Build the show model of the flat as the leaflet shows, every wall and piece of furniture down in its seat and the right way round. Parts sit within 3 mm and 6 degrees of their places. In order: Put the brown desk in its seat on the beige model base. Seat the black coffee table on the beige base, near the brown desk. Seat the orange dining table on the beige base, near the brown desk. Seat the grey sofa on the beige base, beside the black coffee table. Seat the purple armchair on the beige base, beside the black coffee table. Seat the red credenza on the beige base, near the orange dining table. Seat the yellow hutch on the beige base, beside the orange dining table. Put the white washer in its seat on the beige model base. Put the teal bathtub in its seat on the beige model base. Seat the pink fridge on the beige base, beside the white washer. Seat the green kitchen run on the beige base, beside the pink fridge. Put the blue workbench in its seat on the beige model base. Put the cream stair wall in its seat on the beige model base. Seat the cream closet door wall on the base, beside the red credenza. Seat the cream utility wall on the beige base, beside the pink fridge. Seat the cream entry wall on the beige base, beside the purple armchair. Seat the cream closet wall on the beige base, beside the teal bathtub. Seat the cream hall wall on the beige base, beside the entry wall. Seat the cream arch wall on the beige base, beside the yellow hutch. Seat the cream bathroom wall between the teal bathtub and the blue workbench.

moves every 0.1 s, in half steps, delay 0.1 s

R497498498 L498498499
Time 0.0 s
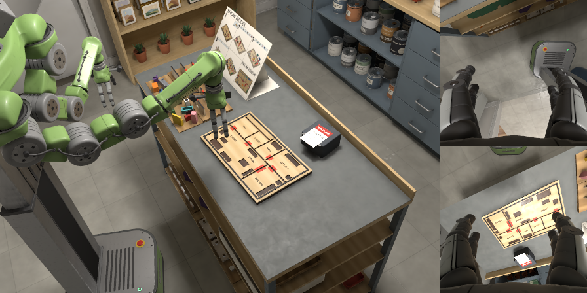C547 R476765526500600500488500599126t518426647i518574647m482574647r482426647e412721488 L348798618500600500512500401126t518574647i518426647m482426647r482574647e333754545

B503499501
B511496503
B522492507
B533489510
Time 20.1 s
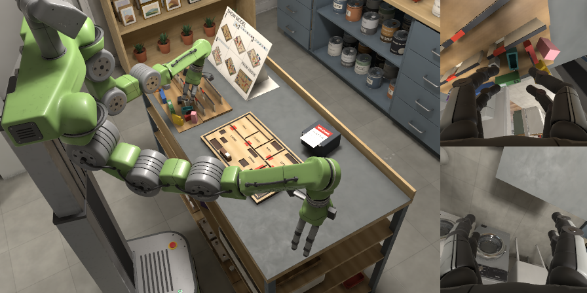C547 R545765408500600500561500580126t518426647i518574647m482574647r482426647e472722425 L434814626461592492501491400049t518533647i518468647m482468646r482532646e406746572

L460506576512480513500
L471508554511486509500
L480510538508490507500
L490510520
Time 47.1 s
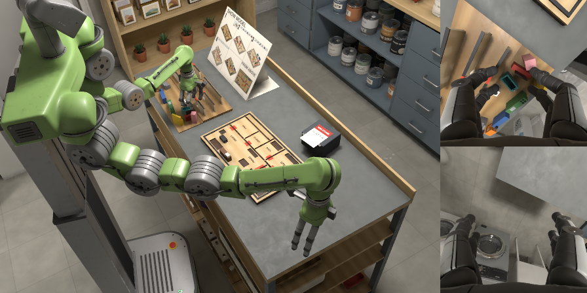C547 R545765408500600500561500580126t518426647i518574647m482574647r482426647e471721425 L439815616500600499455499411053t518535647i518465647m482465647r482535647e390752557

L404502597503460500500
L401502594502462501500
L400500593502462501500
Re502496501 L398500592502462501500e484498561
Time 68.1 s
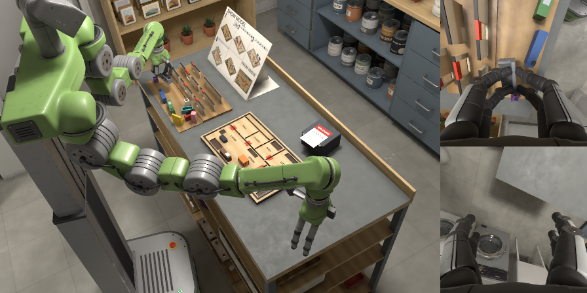C547 R544765408500600500561500580126t518426647i518574647m482574647r482426647e471721425 L405813663500600501417501444002t519508646i518491646m482494646r482512646e387745587

L586490400497502500500
L586496400498504499500
L584500398
Re503496500 L584500398e512514447
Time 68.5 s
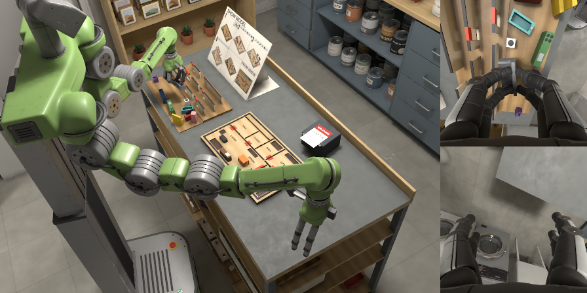C547 R545765408500600500561500580126t518426647i518574647m482574647r482426647e471721425 L423810642500600501416500446002t519508646i518491646m482494646r482512646e390746572

Re502494501 L583500397497502500500e513520452
L583500397497504500500
L583500397
L581500396497502497500
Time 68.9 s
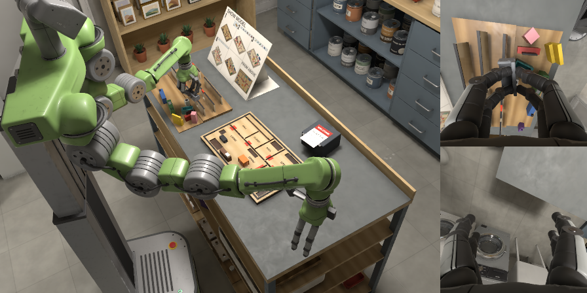C547 R544765408500600500561500580126t518426647i518574647m482574647r482426647e471720425 L441810621499600501415500447002t519508646i518491646m482494646r482512646e392748560

L580500394497502497500
L577500394498502499500
L571500392498502499500
L564500391498504499500
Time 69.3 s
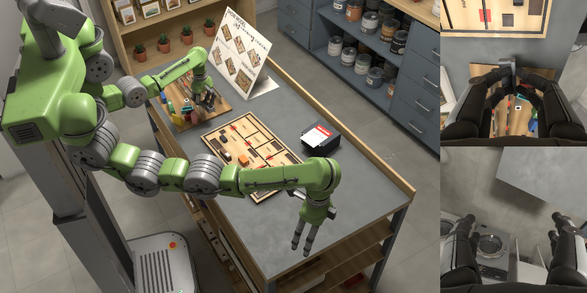C547 R544765408500600500561500580126t518426647i518574647m482574647r482426647e471720425 L458810599500600501414500448002t519508646i518491646m482494646r482512646e395747554

L546500396
L527500406i500519490m500516492r500484493
L503500418497502497500
L486504431
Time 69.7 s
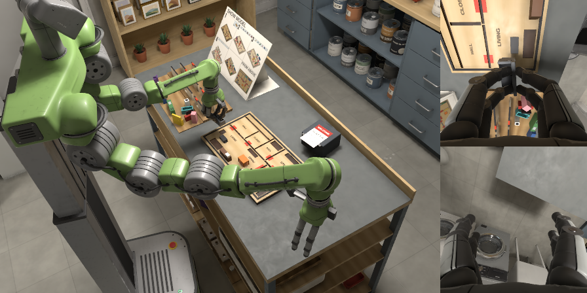C547 R545765408500600500560500580126t518426647i518574647m482574647r482426647e471720425 L469810577500600501414500450002t519508646i518491646m482494646r482512646e396746548

L477516445
L479530455
L484546467
L489554479
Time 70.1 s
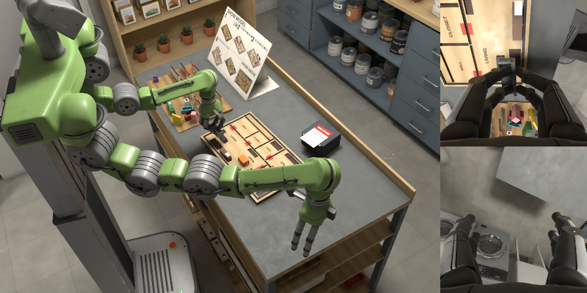C547 R544765408500600500561500580126t518426647i518574647m482574647r482426647e471720425 L465813564501600500413501451002t519509646i518491646m482494646r482512646e390747544

L492548491500502500500
L495534496
L497520500
L496510502
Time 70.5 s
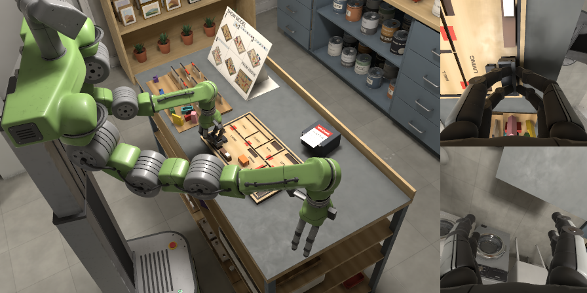C547 R545765408500600500561500580126t518426647i518574647m482574647r482426647e471720425 L464823561500600500413500451002t519509646i518491646m482494646r482512646e389751543

hold
L497500500
hold
hold
hold
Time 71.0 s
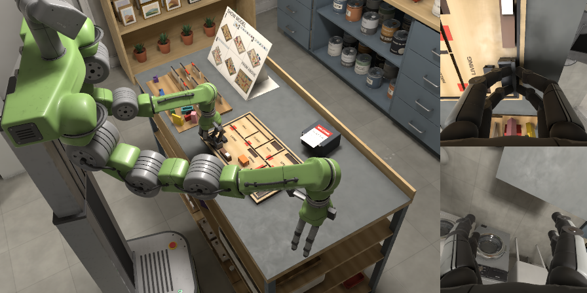C547 R544765408500600500561500580126t518426647i518574647m482574647r482426647e471720425 L464825561501600500413501451002t519509646i518491646m482494646r482512646e389752543

hold
hold
Lt500486493m500515493
hold
L497500503
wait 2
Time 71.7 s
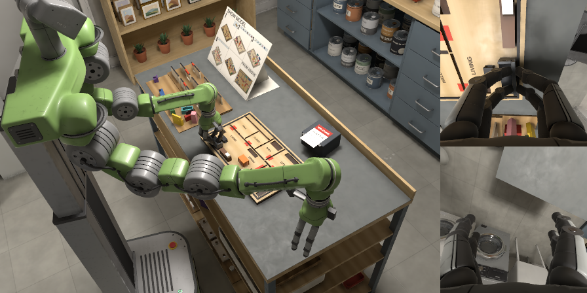C547 R544765408500600500561500580126t518426647i518574647m482574647r482426647e471720425 L464825561501600500413501451002t519508646i518491646m482494646r482512646e389752543

hold
L496498502
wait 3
L499504502500502500500
L500508503500506500500
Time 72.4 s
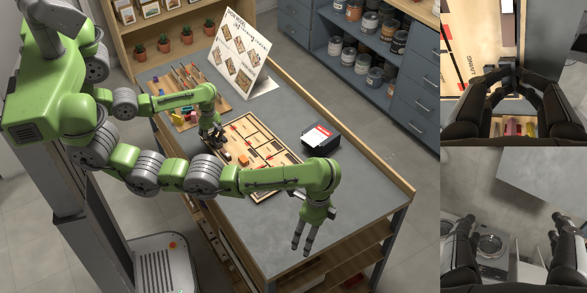C547 R544765408500600500561500580126t518426647i518574647m482574647r482426647e471720425 L464825561501600500413501451002t519508646i518491646m482494646r482512646e389752543

L497510503
L497510503
L497508500
L497506500
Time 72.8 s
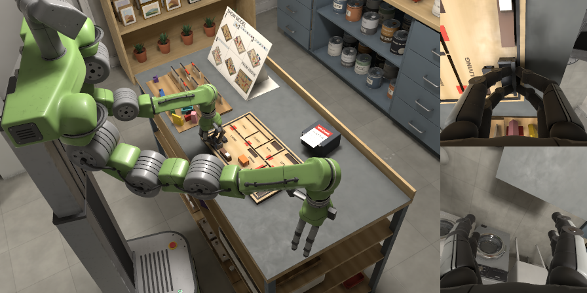C547 R545765408500600500561500580126t518426647i518574647m482574647r482426647e471720425 L464827562500600500411500454002t519508646i518491646m482494646r482512646e389753543

L497506500
L497506503
hold
hold
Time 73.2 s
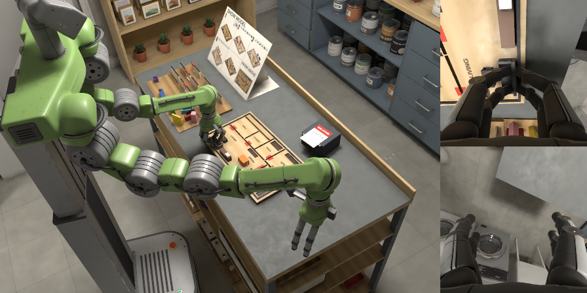C547 R544765408500600500561500580126t518426647i518574647m482574647r482426647e471720425 L464828562501600500411501454001t519508646i518491646m482494646r482512646e389753543

L497502500
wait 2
Lt500489495i500515493m500511495r500488495
Lt500496498i500505498m500504498r500496498
Lt500501500i500499500m500499500r500501500e504514501
Lt500501500i500499500m500499500r500501500e502514501
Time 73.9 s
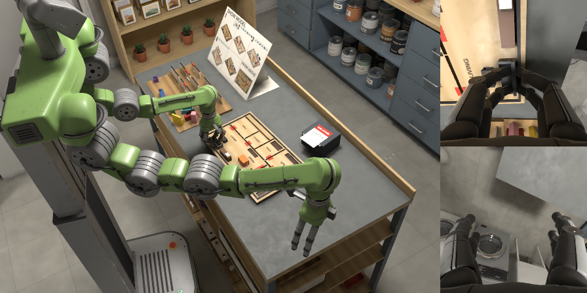C547 R544765408500600500561500580126t518426647i518574647m482574647r482426647e471720425 L464828562501600500411501454002t519509646i518491646m482493646r482512646e389753543

Lt500502500i500499500m500499500r500502500
L496496502t500502500i500498500m500498500r500502500
L496484502t500506500i500495500m500493500r500505500
L499470502i500495500m500492500
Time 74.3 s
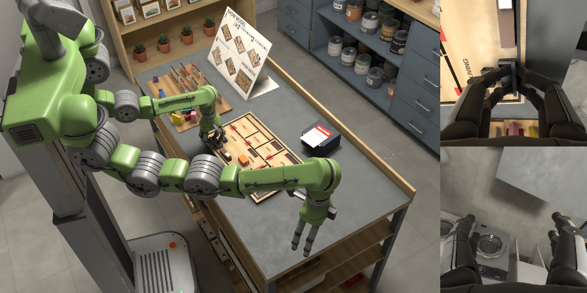C547 R545765408500600500560500580126t518426647i518574647m482574647r482426647e471720425 L464828562500600500411500454007t519511646i518488646m482491646r482514646e389755543

L502450510500494500500
L509440524499486502500r500500501
L518450546499474502500
L524470566500460500500
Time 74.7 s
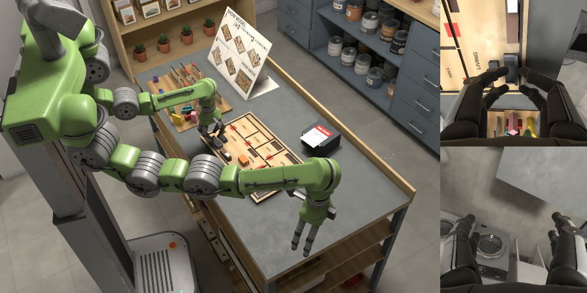C547 R544765408500600500560500580126t518426647i518574647m482574647r482426647e471720425 L465819564500600500414500449017t519516646i518484646m482484646r482518646e390751544

L513486586500446500500r500499500
L492494600500436500500
L463498609501428498500
L439500614501424498500
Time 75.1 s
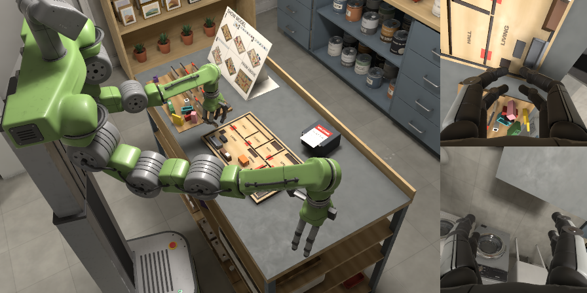C547 R545765408500600500560500580126t518426647i518574647m482574647r482426647e471720425 L468815581500600499438499422017t519517646i518484646m482483646r482517647e397748549

L422500613502422501500
L418498609502424501500
L417500606503426500500
L416500605503426500500
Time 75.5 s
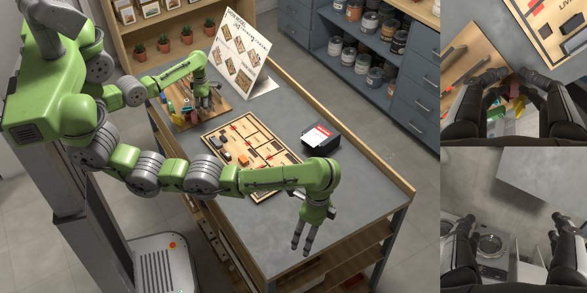C547 R544765408500600500561500580126t518426647i518574647m482574647r482426647e471720425 L453815605500600499490499401017t519517646i518484646m482483646r482517647e394746555

L414500603502426501500
L413500605502426501500
L412500606502426501500
L412500603502426501500
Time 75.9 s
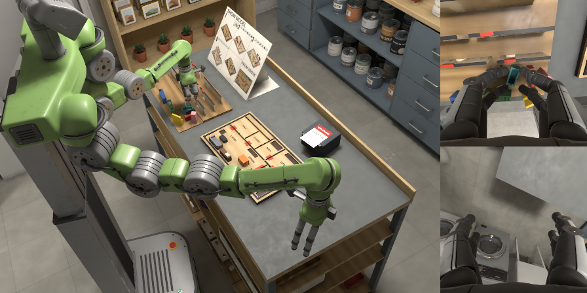C547 R545765408500600500561500580126t518426647i518574647m482574647r482426647e471720425 L436815627500600499543499410017t519517646i518484646m482483646r482517647e392745564

L412498603502426501500
L413500602502428501500
L413500602503426500500
L413500602503426500500
